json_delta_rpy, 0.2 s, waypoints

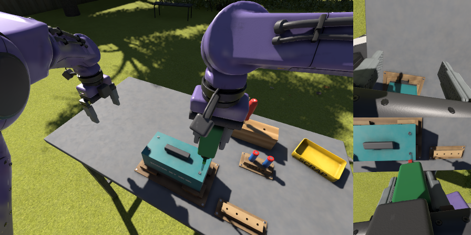R 350 -61 282, 0 0 -100, -26 -97 0, 46. L 539 281 182, 0 0 -100, 91 -41 0, 94. Base. Head 3 45. Camera 131 4 571, 70 3 -71, 5 -100 0

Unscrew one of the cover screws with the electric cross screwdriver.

{"right": {"position": {"x": 1.1, "y": 2.0, "z": -3.2}, "grip": 0.38}, "left": {"position": {"x": 0.2, "y": -0.5, "z": -0.1}, "rotation": {"roll": 0.1, "pitch": -0.1, "yaw": 0.0}}}
